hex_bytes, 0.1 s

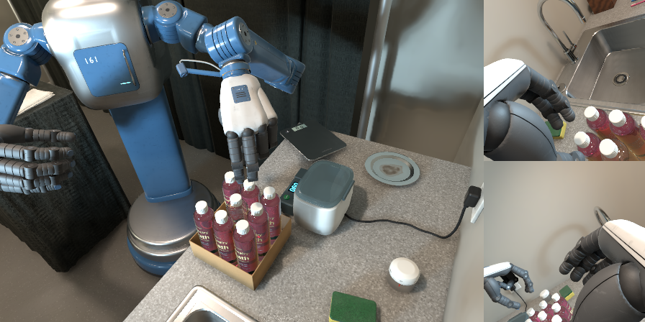R -410 361 522, 89 32 34, 41 -17 -90, 84, tips 21 14 177, 30 119 178, 6 119 178, -18 120 173, -39 123 155. L -44 463 532, 2 99 -11, -19 12 97, 44, tips 21 -34 177, 34 -99 178, 9 -99 178, -14 -57 94, -30 -55 85. Camera 749, -6 64 76, 100 10 0

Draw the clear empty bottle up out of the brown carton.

80080080180080080062B80080080080080080080080080080080080080080080085E7BD84D7AA7FD808ABC800800800800800800800800800800800800800800800
